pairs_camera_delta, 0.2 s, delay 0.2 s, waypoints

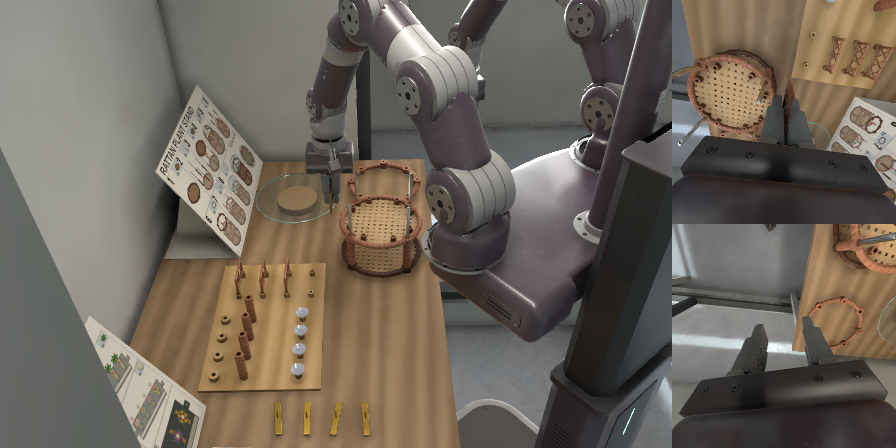R 296 -237 1464, 5 77 64, -97 20 -16, 46. L -9 -61 1307, 4 77 63, -100 0 6, 9. Base. Camera 1010, -5 -77 -63

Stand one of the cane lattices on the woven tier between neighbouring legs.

R: position x=+0 y=+0 z=+1 rotation rx=-0.2 ry=-0.1 rz=+0.2 | L: position x=+114 y=-56 z=+22 rotation rx=+0.2 ry=+2.9 rz=+2.0 grip=-9 | base forward=+0 left=+0 turn_left=+0.0
